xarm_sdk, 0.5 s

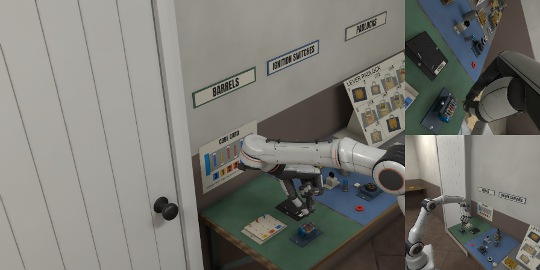R 536 114 98, -42 -10 -90, 25 -97 0, 0, tips 21 58 176, 23 76 178, 9 62 95, -14 60 84, -31 57 77. Base. Camera -526 939 1144, 79 -36 -49, -45 -89 -8
arm.set_servo_cartesian([536.0, 114.5, 98.2, -179.8, 25.6, 14.4])
arm.set_gripper_position(0)
arm.move_thumb(20.9, 57.6, 176.2)
arm.move_index(23.4, 76.1, 177.8)
arm.move_middle(9.2, 62.4, 94.7)
arm.move_ring(-14.1, 59.6, 84.3)
arm.move_little(-30.5, 57.3, 76.6)
base.move(0.0, 0.0, 0.0)

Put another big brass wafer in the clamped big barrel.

arm.set_servo_cartesian([532.5, 110.5, 87.6, -182.3, 28.2, 6.8])
arm.move_thumb(21.8, 62.0, 175.5)
arm.move_index(23.7, 71.9, 176.5)
arm.move_middle(9.1, 62.3, 94.9)
arm.move_ring(-14.3, 59.9, 83.9)
arm.move_little(-29.9, 57.3, 76.6)
base.move(0.1, 0.0, 0.0)
